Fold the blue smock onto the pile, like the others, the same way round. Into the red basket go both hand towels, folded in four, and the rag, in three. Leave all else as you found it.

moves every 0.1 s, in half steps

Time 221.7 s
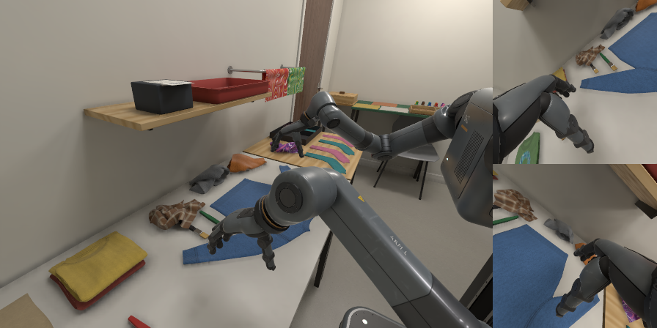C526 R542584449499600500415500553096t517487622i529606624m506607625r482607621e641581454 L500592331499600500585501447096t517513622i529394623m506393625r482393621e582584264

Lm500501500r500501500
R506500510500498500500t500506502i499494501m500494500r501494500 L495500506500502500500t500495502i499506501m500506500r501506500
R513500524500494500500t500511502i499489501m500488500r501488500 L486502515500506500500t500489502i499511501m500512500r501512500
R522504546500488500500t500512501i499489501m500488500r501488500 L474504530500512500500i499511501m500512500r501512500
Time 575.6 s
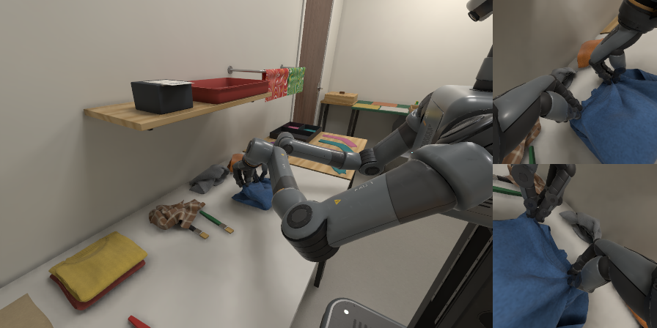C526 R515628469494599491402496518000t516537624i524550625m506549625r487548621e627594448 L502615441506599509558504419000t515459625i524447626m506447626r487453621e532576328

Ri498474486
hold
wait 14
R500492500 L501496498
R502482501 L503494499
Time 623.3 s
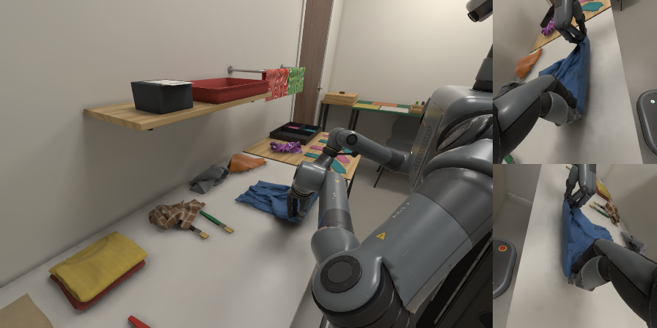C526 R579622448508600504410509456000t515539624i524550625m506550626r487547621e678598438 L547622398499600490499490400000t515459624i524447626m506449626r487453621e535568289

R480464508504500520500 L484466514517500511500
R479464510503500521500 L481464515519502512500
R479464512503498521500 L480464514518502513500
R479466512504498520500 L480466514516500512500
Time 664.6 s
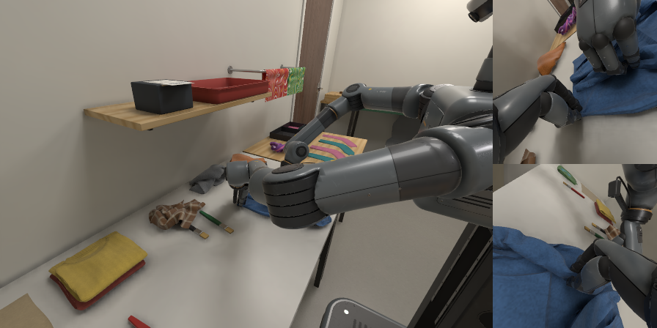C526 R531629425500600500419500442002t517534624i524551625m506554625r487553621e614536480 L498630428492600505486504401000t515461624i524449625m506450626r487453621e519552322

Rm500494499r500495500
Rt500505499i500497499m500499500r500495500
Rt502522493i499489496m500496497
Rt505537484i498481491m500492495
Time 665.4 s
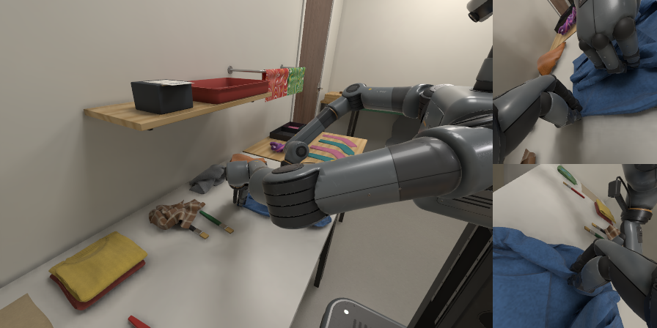C526 R531629425500600500419500442000t515537624i524550625m506551625r487547621e614536480 L498630428492600505486504401000t515461624i524449625m506450626r487453621e519552322

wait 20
R499502502
hold
hold
R500500500 L501504498
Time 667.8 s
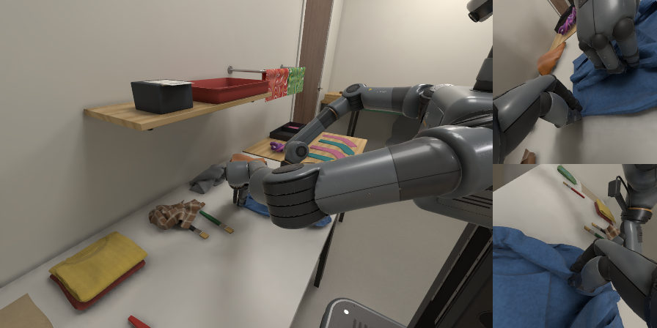C526 R531629426500600500419500442000t515537624i524550625m506551625r487547621e614536480 L498630428492600505486504401000t515461624i524449625m506450626r487453621e519552322

R501490503 L502496501
R504480506 L504488502
R505476507 L503480504
R505474507 L503476504
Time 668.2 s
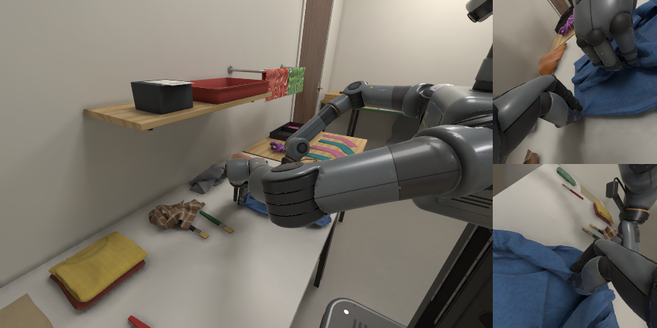C526 R532625427500600500419500442000t515537624i524550625m506551625r487547621e615533481 L498627428492600504486503401000t515461624i524449625m506450626r487453621e519551321

R504474506 L503476504
R504476506 L504480502
R503486504 L502488501
hold
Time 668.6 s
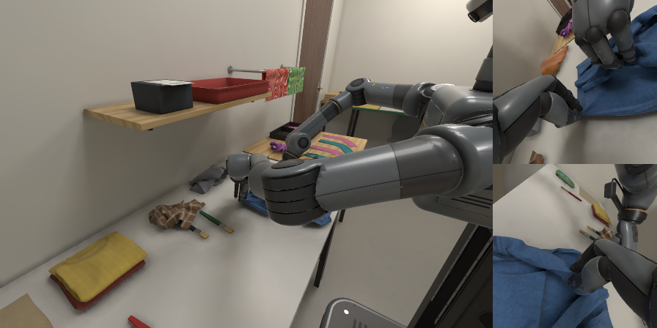C526 R533621428500600500419500442000t515537624i524550625m506551625r487547621e617531482 L499624428492600504486503401000t515461624i524449625m506450626r487453621e519549321

hold
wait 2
R504496504 L501496503504498497500
R509492509 L502490505509498495500
R515488514 L504484506512496493500
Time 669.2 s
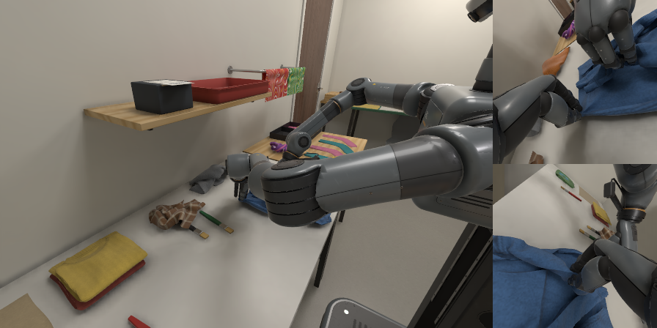C526 R533620429500600500419500442000t515537624i524550625m506551625r487547621e619530483 L499623429494600507487506401000t515461624i524449625m506450626r487453621e519549320

R518486518 L506484510515494492500
R519486520 L508488511518492491500
R521490521 L507492512519492489500
R522494522 L509496513519494489500
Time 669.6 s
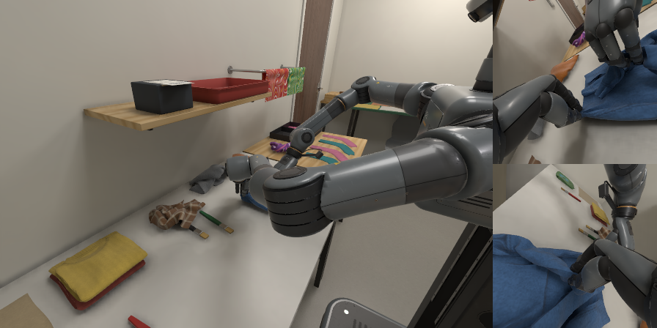C526 R538617433500600500419500442000t515537624i524550625m506551625r487547621e625529485 L500620432500598519493519402000t515461624i524449625m506450626r487453621e520551317

R524498523 L510500516517494488500
R524500523 L512500517517494488500
R522502522 L512500517517496488500
R523504520 L512502517517496488500
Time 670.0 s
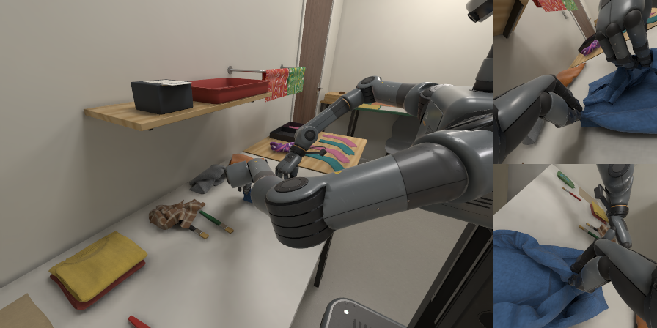C526 R543617438500600500419500442000t515537624i524550625m506551625r487547621e631529487 L503620436508595532498532405000t515461624i524449625m506450626r487453621e521556316

R522504522 L510504516517494488500
R522504522 L509508513517494488500
R522506522 L509510513517496488500
R522510522 L508514511517496488500
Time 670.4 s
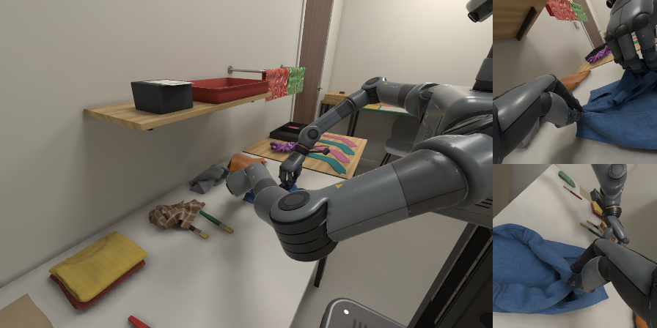C526 R548618443500600500419500442000t515537624i524550625m506551625r487547621e637530488 L505621439515589543505543410000t515461624i524449625m506450626r487453621e524563316

R519512520 L510518512517496488500
R514510516 L506518510513498491500
R510508512 L504514506510498494500
R505506507 L501506503506498496500
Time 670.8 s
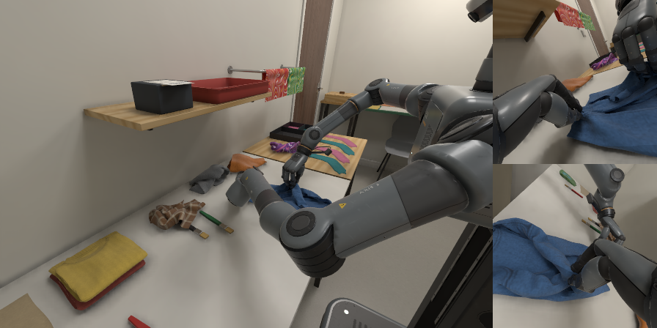C526 R551620446500600500419500442000t515537624i524550625m506551625r487547621e641531488 L507624442520583552510551415000t515461624i524449625m506450626r487453621e529572317

hold
hold
hold
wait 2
R501498498
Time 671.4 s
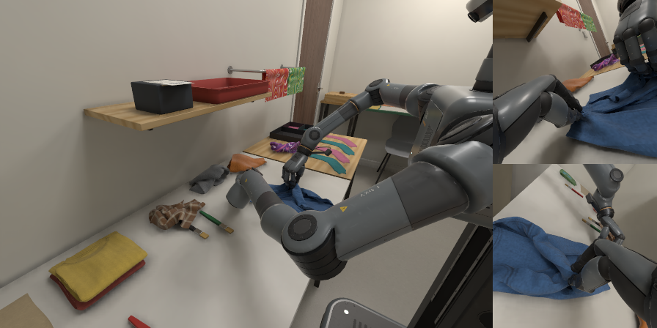C526 R551621447500600500419500442000t515537624i524550625m506551625r487547621e642531488 L507625442520582553511552415000t514461624i524449625m506450626r487453621e530573317

hold
hold
hold
R497506496 L502502501501500498500
R495512493 L501504503504500497500
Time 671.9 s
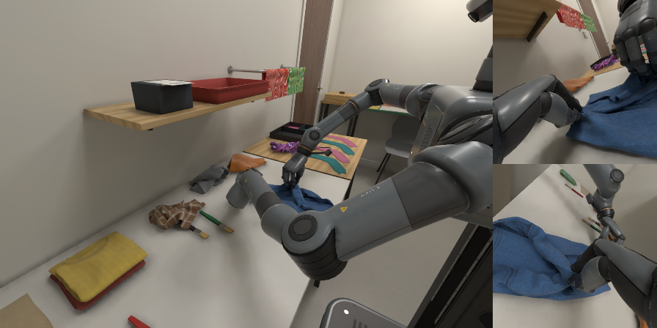C526 R551621446500600500419500442000t515537624i524550625m506551625r487547621e641531488 L507625442520582554511553416000t514461624i524449625m506450626r487453621e530573317

R494514490 L503506504504500497500
R492514489 L501506503504498497500
R492514489 L501506503504498497500
R494512490 L503504504504500497500
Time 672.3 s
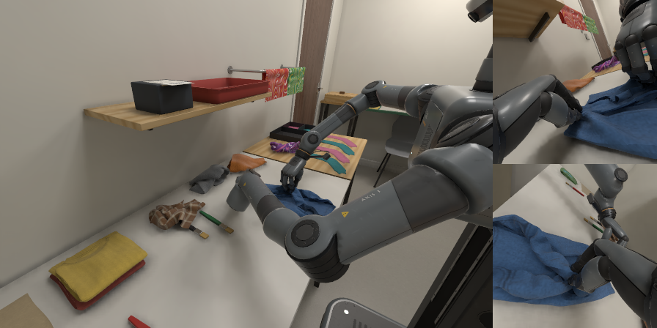C526 R549625444500600500419500442000t515537624i524550625m506551625r487547621e638533488 L507626443522580556513555417000t514461624i524449625m506450626r487453621e532576318

R496506494 L503502504504500497500
hold
R500500500
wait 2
Rt508541477i498474486r500501500 Lt508459477
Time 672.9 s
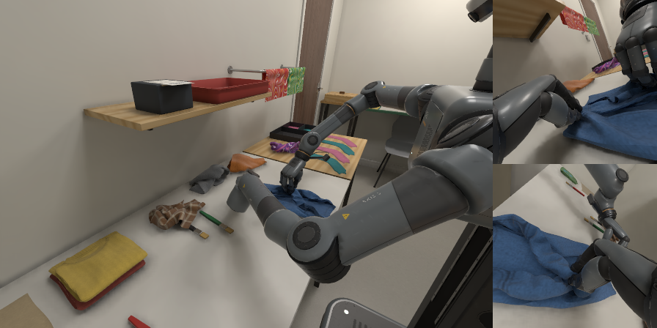C526 R549625444500600500419500442000t515537624i524550625m506551625r487547621e637534488 L507626443522579557513555418000t514461624i524449625m506450626r487453621e533578318

Rt506530486i499485492m500496496r499507501 Lt506469485i499515492m500509494r500496501
Rt503504496i501505499m500510499r499514501 Lt504491496i500500498m500496498r499489501
Rt502486500i502520500m500519500r498525502 Lt503507500i501487501m500488499r498483502
Rt502481501i502521500r498519500 Lt503510500i501488500m500489499r499489499
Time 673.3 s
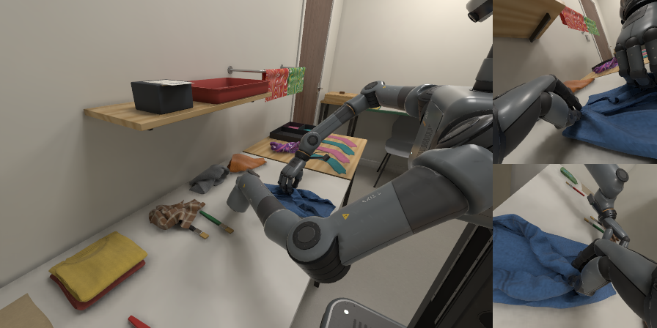C526 R549625444500600500419500442014t517533623i525562625m506565624r486566623e637534488 L507626443522579557513555418003t517462623i524442625m506442624r486440622e533578318

Rt501480502i502519500m500514501r499510499 Lt502512501i501489500m500491500r499494499
Rt500491500i501507499m500506500r500504498 Lt500506500i500497499m500496500
Rt500498500i500501500m500502500 Lm500499500
Rt500501500 Lt499499500i500501500m500501500
hold
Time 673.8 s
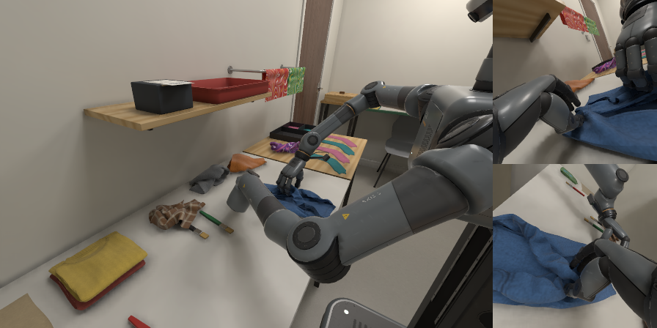C526 R549625444500600500419500442036t517520624i526573625m506573624r485573621e637534488 L507626443522579557514556418017t517470623i525436624m506437625r486437621e533578318

hold
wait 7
R500492500 L494500504499498502500
R500482500 L485498508
R500470500 L478494514502496505500e493492514
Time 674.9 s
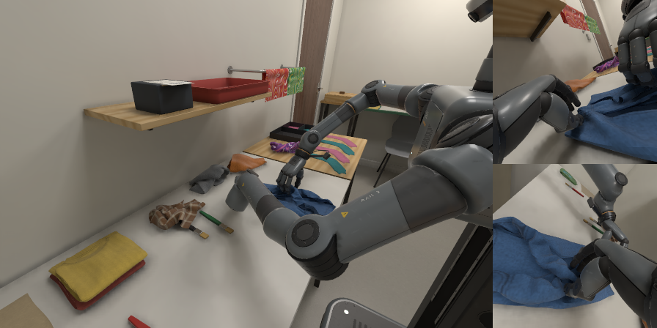C526 R549623444500600500419500442036t517521624i526573625m506573624r485573621e638532488 L505626444521579557514556418016t517469623i525436624m506437625r486437621e533577319

R501462503 L473490514501492507500e491488513
R504458504500504500500 L472482511499492506500e484476505
R507458508497510501500 L477474506495492506500e473462500
R511462510495514502500 L482466500493492505500e463444493
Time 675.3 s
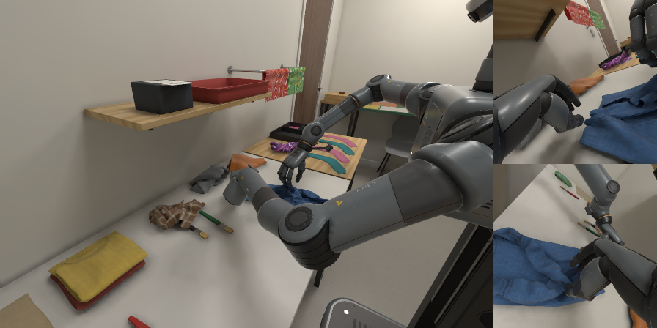C526 R550614445499600499416499446036t517521624i526573625m506573624r485573621e641527488 L500622446514581557516555418016t517469623i525436624m506437625r486437621e529572321

R515466514495516502500 L487464496491494505500e460428491
R519474516496516503500 L491468491489494504500e459414498
R520482519497514501500 L499472493487496500500e457386510
R522486520497516501500 L502474487487496498500e458360531
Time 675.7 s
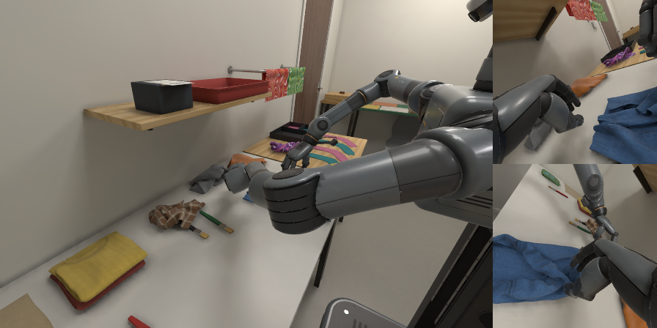C526 R554609448497600496410496456036t517521624i526573625m506573624r485573621e649522488 L499615445511586550518548414016t517469623i525436624m506437625r486437621e520553321

R527490522497518501500 L497474479486496497500e473344540
R532492525497518501500 L496474471483494498500
R535496524498518499500 L503476468483494498500
R536498522498516499500 L508480466485494499500
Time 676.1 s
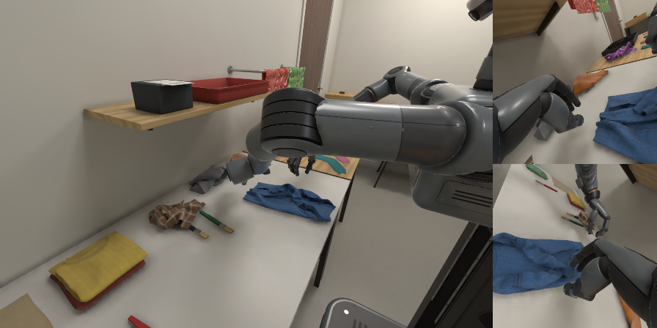C526 R561607454496600495405495468036t517521624i526573625m506573624r485573621e657519487 L499610439510590542523539411016t516469623i525436624m506437625r486437621e517524329

R533496523498514499500 L510482467487496500500
R531498522498514499500 L511486470487498498500
R526500515500510500500 L510490476489498499500
R517500511500506500500 L506494483
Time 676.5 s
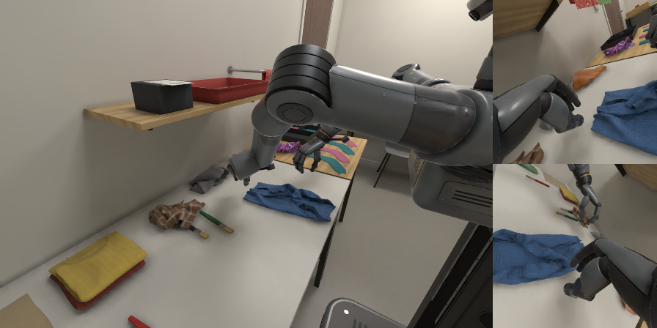C526 R567607458496600494403495477036t517521624i526573625m506573624r485573621e665517485 L500607432509593535525532409016t516469623i525436624m506437625r486437621e519511331

hold
R502500501 L501502498498500499500
hold
R500500500
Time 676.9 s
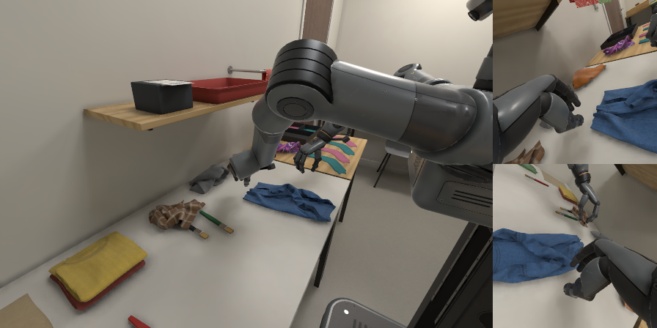C526 R567607458496600494403495477036t517521624i526573625m506573624r485573621e666516485 L500607432509593534526531408016t516469623i525436624m506437625r486437621e520509332

B497500500
B486500500
B472500500
B464500500
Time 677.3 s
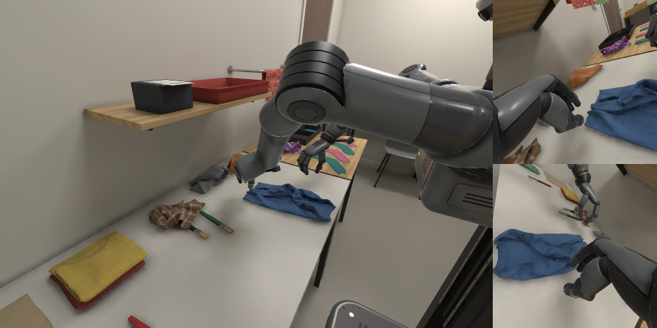C526 R573608454496600494403495477036t517521624i526573625m506573624r485573621e671516482 L506608428510594534526531408016t516469623i525436624m506437625r486437621e524509329

B467500500
B480500500
hold
hold
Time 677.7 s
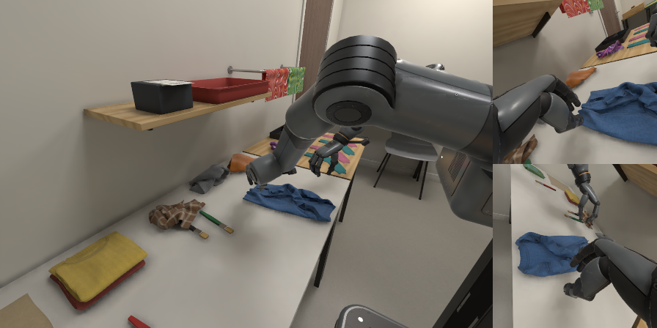C526 R581607450496600494403494477036t517521624i526573625m506573624r485573621e679516477 L514607423509593534526531409016t516469623i525436624m506437625r486437621e533509324

hold
hold
hold
hold
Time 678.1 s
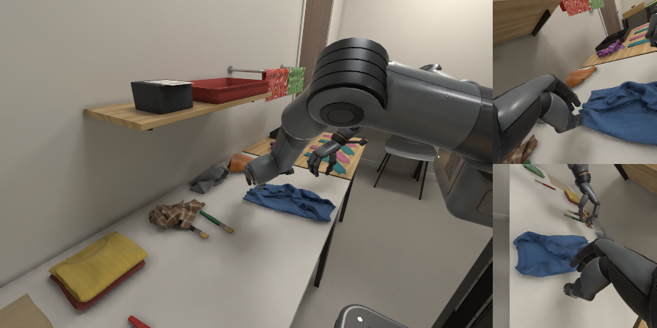C526 R580607450496600494403495477036t517521624i526573625m506573624r485573621e678516477 L514607423509593534526531409016t516469623i525436624m506437625r486437621e532509324

hold
hold
hold
hold
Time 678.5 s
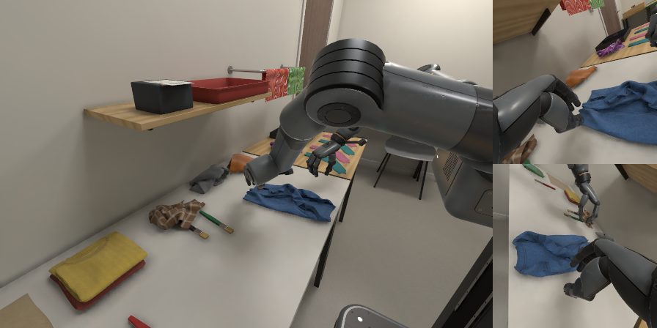C526 R580607450496600494403495477036t517521624i526573625m506573624r485573621e678516477 L513607424509593534526531408016t516469623i525436624m506437625r486437621e532509324

L505500498
L515506501499504497500
L535514506497508492500
L558522509495512487500
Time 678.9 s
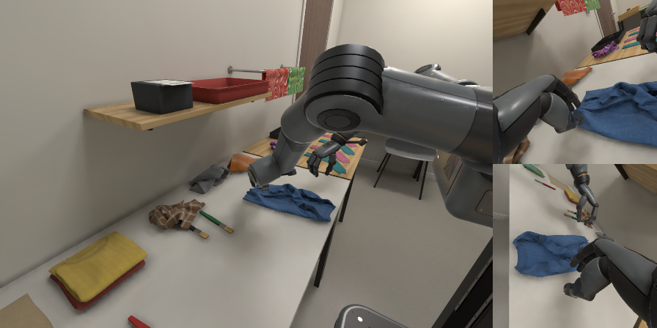C526 R580607450496600494403495477036t517521624i526573625m506573624r485573621e678516477 L519609424514594532523529407016t516469623i525436624m506437625r486437621e532511323

L582526509495518482500
L601528507495522479500
L613524507493524479500
L623516505493526479500e493558483
